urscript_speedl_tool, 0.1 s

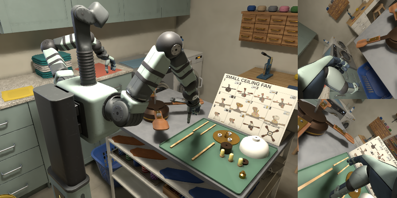R 214 569 1005, 0 100 0, 48 0 88, 81, tips 13 -10 103, 20 89 104, 5 90 105, -9 34 55. L -251 429 1381, 0 100 0, -54 0 -84, 48, tips 13 -9 104, 17 -70 106, 4 -70 105, -10 -71 103. Base. Camera 712, -1 42 91, 100 1 0

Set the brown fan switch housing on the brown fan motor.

speedl(in_tool([0.004, -0.003, -0.003, 0.00, 0.00, 0.00]), a=5) # right
rq_move(0) # right
set_thumb([0.000, 0.000, 0.000]) # right
set_index([0.000, 0.000, 0.000]) # right
set_middle([0.000, 0.000, 0.000]) # right
set_ring([0.000, 0.000, 0.000]) # right
speedl(in_tool([-0.004, 0.003, 0.000, 0.00, 0.00, 0.00]), a=5) # left
rq_move(103) # left
set_thumb([0.000, 0.000, 0.000]) # left
set_index([0.000, 0.000, 0.000]) # left
set_middle([0.000, 0.000, 0.000]) # left
set_ring([0.000, 0.000, 0.000]) # left
set_base([0.037, -0.101, -0.19])
